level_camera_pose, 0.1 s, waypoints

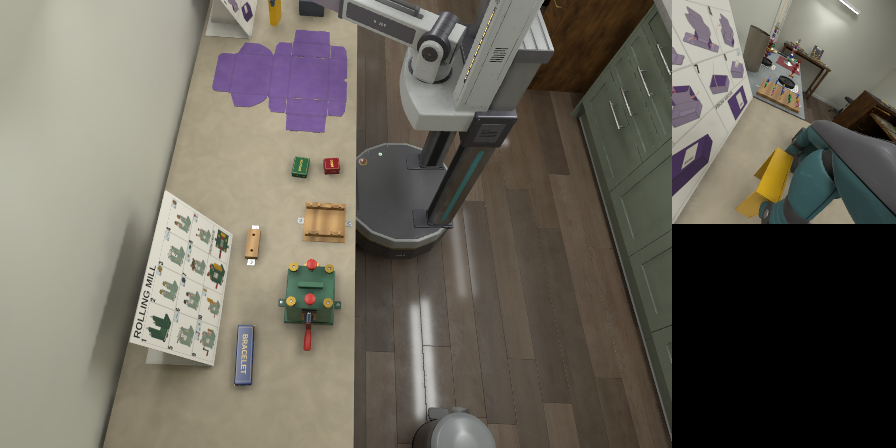R -166 1227 1689, -15 99 4, 28 0 96, 35, tips 15 7 123, 15 81 123, 7 32 72, -8 28 66, -17 31 57. Base. Camera 1370, 6 88 47, 100 -6 0
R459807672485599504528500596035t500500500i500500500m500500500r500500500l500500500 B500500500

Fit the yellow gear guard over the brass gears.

R462801653484599502515500599021t501519498i501484499r500501498l500500501 B500499500
